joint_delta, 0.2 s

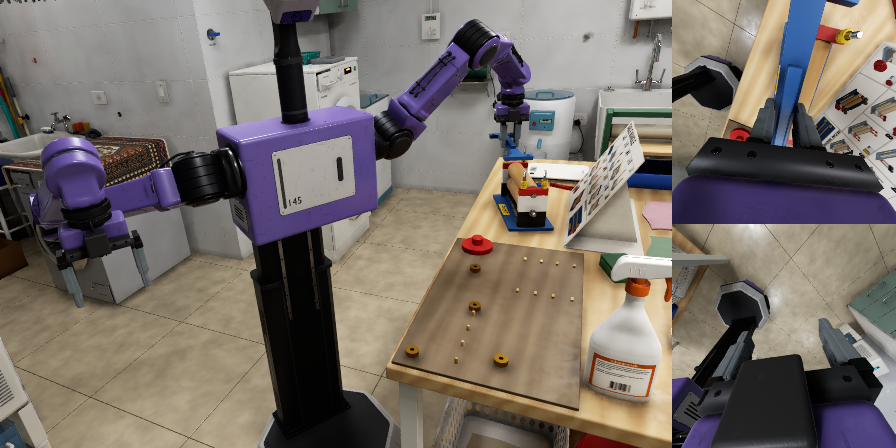R joints 114 118 96 132 -5 -163 90, 258 -459 270, 0 0 -100, 0 -100 0, 94. L joints 153 35 -101 89 59 -78 -132, 38 725 232, 0 0 -100, 60 80 0, 28. Torso joints 803. Base. Camera 1044 -433 661, -81 42 -42, 49 87 -9

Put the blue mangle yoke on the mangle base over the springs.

R500501500499500499499500 L468511552460509494551491 B500500500
